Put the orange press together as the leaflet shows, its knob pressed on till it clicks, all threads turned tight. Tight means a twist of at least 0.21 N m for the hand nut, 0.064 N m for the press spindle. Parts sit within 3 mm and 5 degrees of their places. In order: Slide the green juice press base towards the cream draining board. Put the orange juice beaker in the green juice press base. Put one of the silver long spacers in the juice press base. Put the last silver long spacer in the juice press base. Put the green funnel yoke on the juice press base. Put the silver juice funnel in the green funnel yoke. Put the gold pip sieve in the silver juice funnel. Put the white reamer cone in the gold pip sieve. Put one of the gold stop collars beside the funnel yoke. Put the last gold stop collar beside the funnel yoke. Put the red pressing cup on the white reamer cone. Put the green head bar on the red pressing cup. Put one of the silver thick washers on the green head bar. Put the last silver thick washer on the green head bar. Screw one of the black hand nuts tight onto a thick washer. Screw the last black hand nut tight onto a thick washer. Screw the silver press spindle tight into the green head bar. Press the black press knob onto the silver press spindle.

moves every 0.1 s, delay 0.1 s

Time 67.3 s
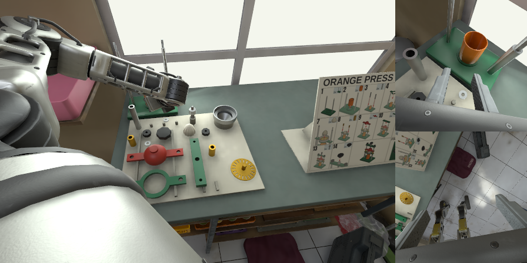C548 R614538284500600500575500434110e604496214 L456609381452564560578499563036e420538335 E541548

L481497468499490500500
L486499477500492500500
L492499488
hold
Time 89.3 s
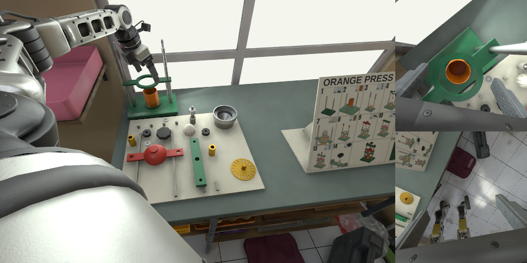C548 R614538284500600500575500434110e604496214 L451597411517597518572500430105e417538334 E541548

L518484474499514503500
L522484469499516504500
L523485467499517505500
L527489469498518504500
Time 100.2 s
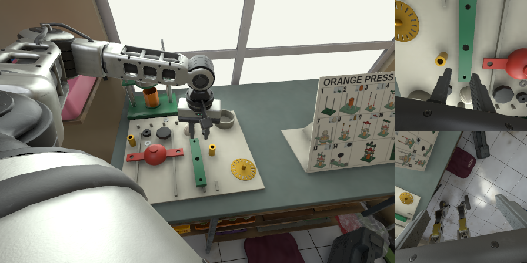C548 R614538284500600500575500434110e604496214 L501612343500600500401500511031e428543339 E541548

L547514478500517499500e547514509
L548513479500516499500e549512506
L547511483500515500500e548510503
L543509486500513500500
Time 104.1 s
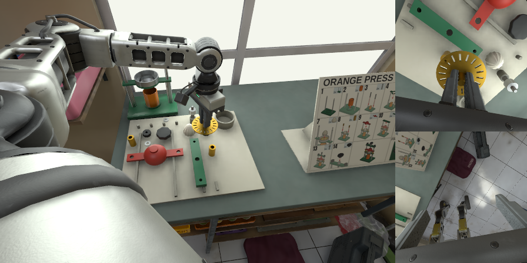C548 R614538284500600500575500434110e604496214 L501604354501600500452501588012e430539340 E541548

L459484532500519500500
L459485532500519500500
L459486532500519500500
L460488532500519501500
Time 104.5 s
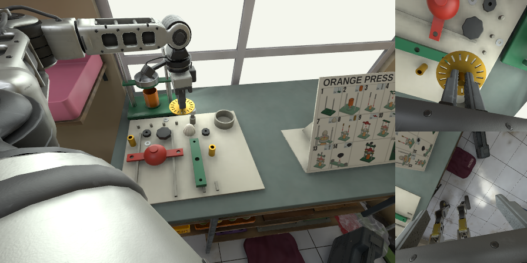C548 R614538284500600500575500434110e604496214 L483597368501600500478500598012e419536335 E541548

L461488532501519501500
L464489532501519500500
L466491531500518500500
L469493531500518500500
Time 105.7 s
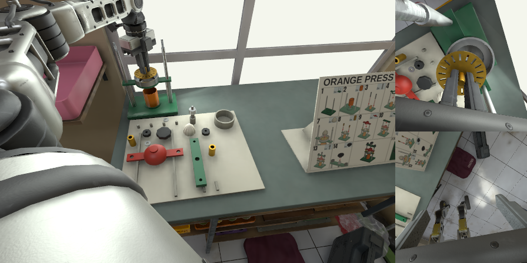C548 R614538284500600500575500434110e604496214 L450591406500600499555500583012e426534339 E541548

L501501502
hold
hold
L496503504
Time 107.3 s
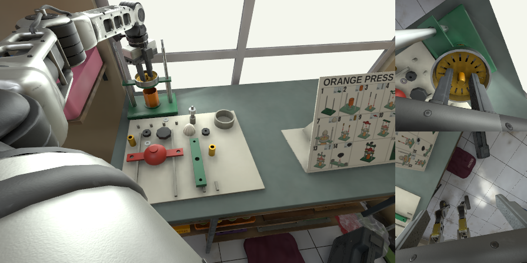C548 R614538284500600500575500434110e604496214 L449600410500600500559500581028e431538341 E541548

L500498500
L500489498
L501478495500501500500
L504474484500505500500
L508476473500508500513
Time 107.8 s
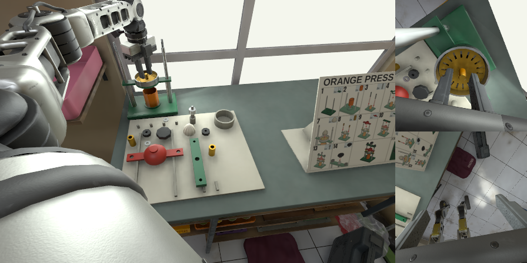C548 R614538284500600500575500434110e604496214 L449595409500600500559500581028e429536340 E541548

L516486466500510500500
L527496464499510500522
L535507464499509500500
L540513466499508500529
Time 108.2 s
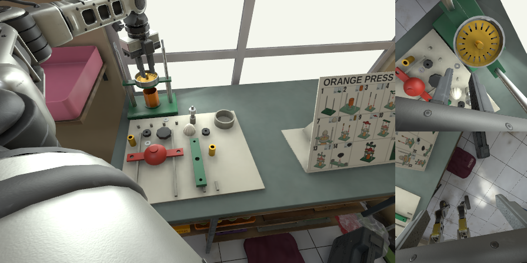C548 R614538284500600500575500434110e604496214 L458589394500600501571500571028e417534334 E541548

L542517468499507500500
L542520470500507499517e509503506
L541524472500507499500e512503507
L538527475500507500500e515506508
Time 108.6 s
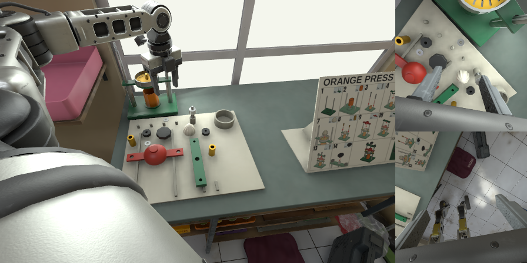C548 R614538284500600500575500434110e604496214 L476597380500600501578500562063e420535336 E541548

L533533478499508500500e518509509
L527537484499509500500
L516533491500508500500
L507525497500506499500
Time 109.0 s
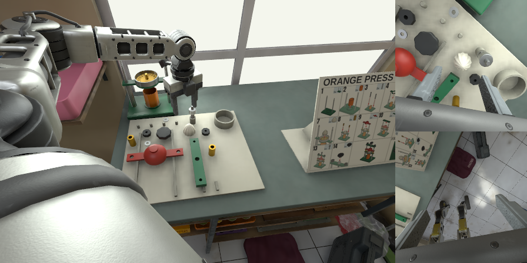C548 R614538284500600500575500434110e604496214 L488610372500600500585500553063e426539339 E541548

L502514499
hold
hold
hold
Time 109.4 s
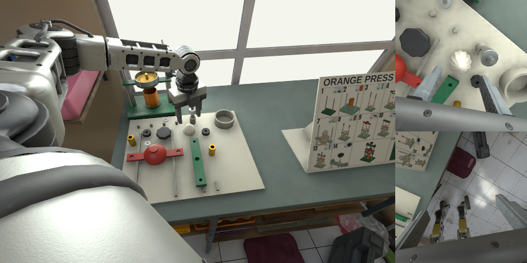C548 R614538284500600500575500434110e604496214 L490617371500600500587500549063e428541339 E541548

L500512501
L499525501
L499532500
L500532501
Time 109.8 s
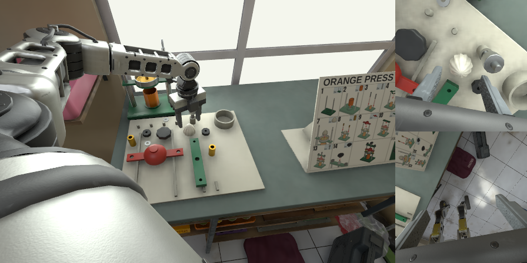C548 R614538284500600500575500434110e604496214 L490624371500600500587500549063e430543339 E541548

L500526500
L500518500
L500509500
hold
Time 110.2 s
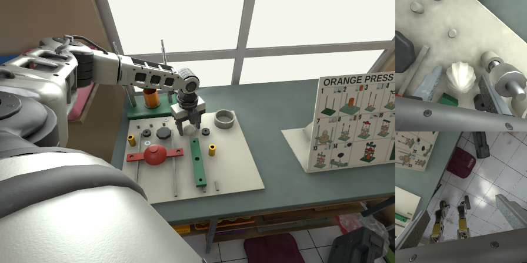C548 R614538284500600500575500434110e604496214 L490634371500600500587500549063e433548340 E541548

hold
L500500500500500500460
L500500500500500500460
L500500500500500500460
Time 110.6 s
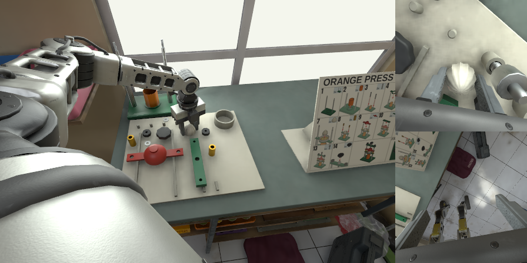C548 R614538284500600500575500434110e604496214 L490634371500600500587500549045e433548340 E541548

L500500500500500500490
L500500500500500500490
L500500500500500500490
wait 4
L500490500
L500479500
L500467500
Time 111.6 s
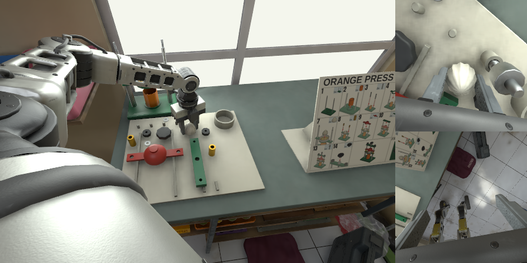C548 R614538284500600500575500434110e604496214 L490631371500600500587500549045e432547339 E541548

L498459501
L489459504500497500500
L479462508500494501500
L470467513500491501500
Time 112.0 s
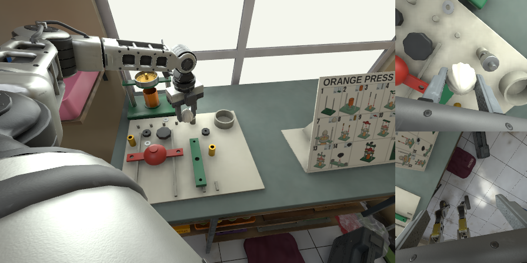C548 R614538284500600500575500434110e604496214 L485612373500600500585500553045e425540338 E541548

L465469518500488500500
L464470523500486500500
L466470526500485500500
L468472529500485500500
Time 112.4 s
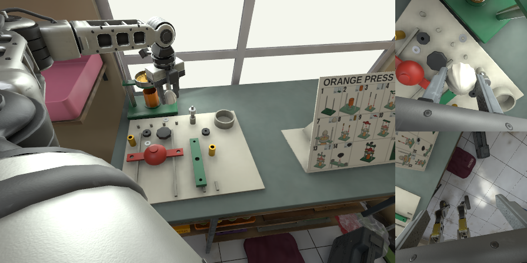C548 R614538284500600500575500434110e604496214 L472601381500600500575500567045e418537334 E541548

L468475532500486500500e499491501
L468481534500489500500
L469487533500492500500
L474495526500496501500
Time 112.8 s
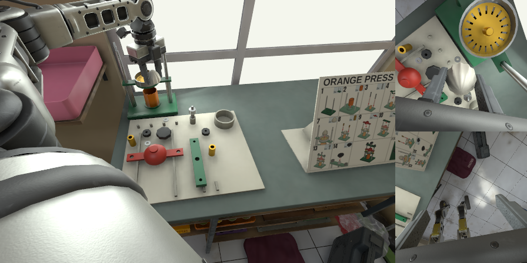C548 R614538284500600500575500434110e604496214 L458591395501600500561500580045e418533334 E541548

L481499519
L491500510
hold
L500500500
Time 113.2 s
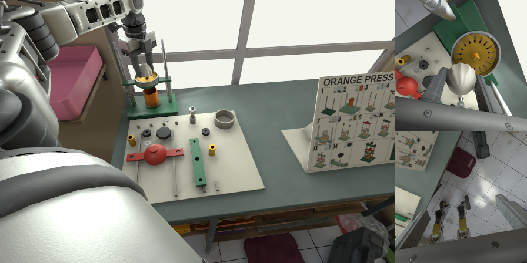C548 R614538284500600500575500434110e604496214 L451590402500600500559500581045e421534336 E541548

L500500500
L500500502
L498502509
L495504516
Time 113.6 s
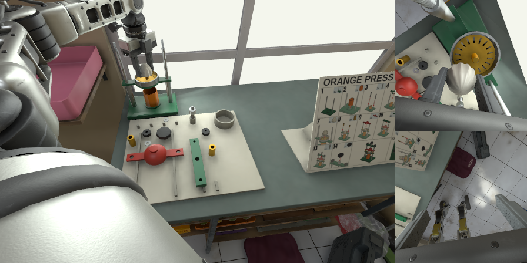C548 R614538284500600500575500434110e604496214 L451590403500600500559500581045e422534337 E541548

L495504518
L495504517
L497507510
L499511503
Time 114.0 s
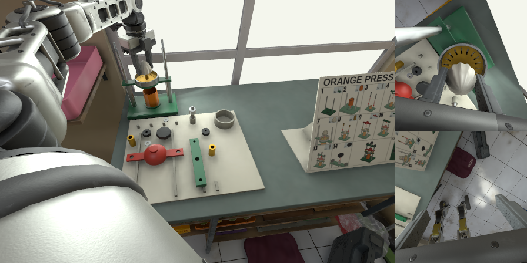C548 R614538284500600500575500434110e604496214 L449592410500600500559500581045e429535340 E541548

L500513500
L500513500500499499500
L500513500
L500511500500500500500
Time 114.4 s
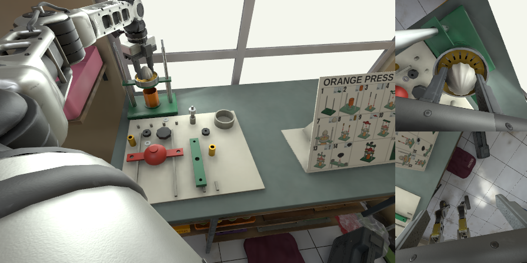C548 R614538284500600500575500434110e604496214 L449598410501600500558500581045e431537341 E541548

L500506500
hold
L500500500
hold
L500500500500500500511
hold
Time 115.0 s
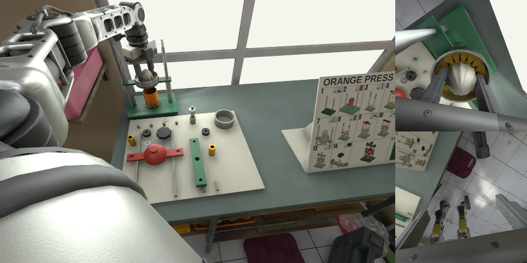C548 R614538284500600500575500434110e604496214 L449600410500600500559500581045e431538341 E541548

hold
hold
L500498500
L500491500
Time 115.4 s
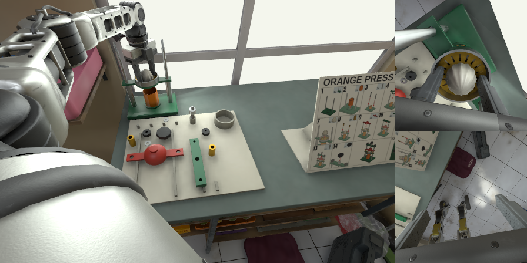C548 R614538284500600500575500434110e604496214 L449600410500600500559500581056e431538341 E541548

L500482500
L500475500
L500472498
L500478489501498503500
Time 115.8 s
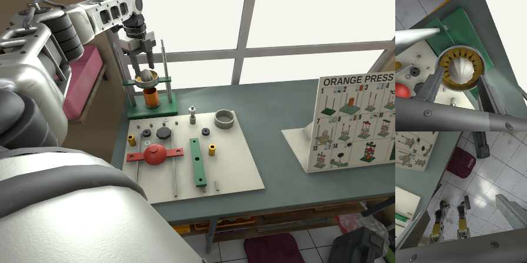C548 R614538284500600500575500434110e604496214 L449591410500600500559500581056e430535341 E541548

L499488477503496506495
L498497465504494509500
L499503458504492511495
L500513455505491512500
